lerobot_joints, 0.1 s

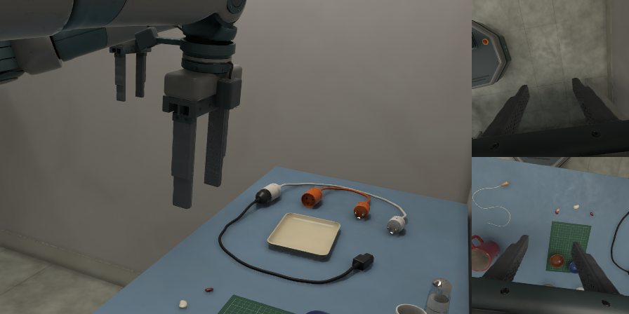R joints 107 6 -94 81 -70 89 -101, 596 76 1077, -4 4 -100, 8 100 4, 76. L joints 111 34 74 115 72 87 24, 106 695 1051, 1 -2 -100, 8 100 -1, 76. Torso joints 681. Camera 857 -525 1330, -31 90 -30, 93 35 7
{"right_j1.pos": 107.2, "right_j2.pos": 6.2, "right_j3.pos": -93.5, "right_j4.pos": 81.0, "right_j5.pos": -70.4, "right_j6.pos": 89.1, "right_j7.pos": -101.0, "right_grip.pos": 59, "left_j1.pos": 111.5, "left_j2.pos": 34.4, "left_j3.pos": 74.1, "left_j4.pos": 115.0, "left_j5.pos": 72.3, "left_j6.pos": 86.5, "left_j7.pos": 24.1, "left_grip.pos": 60, "t1.pos": 680.7}

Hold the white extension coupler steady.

{"right_j1.pos": 104.7, "right_j2.pos": 3.9, "right_j3.pos": -91.7, "right_j4.pos": 77.9, "right_j5.pos": -67.6, "right_j6.pos": 85.2, "right_j7.pos": -92.1, "right_grip.pos": 60, "left_j1.pos": 110.0, "left_j2.pos": 30.2, "left_j3.pos": 79.5, "left_j4.pos": 111.8, "left_j5.pos": 73.2, "left_j6.pos": 86.2, "left_j7.pos": 22.0, "left_grip.pos": 60, "t1.pos": 680.6}
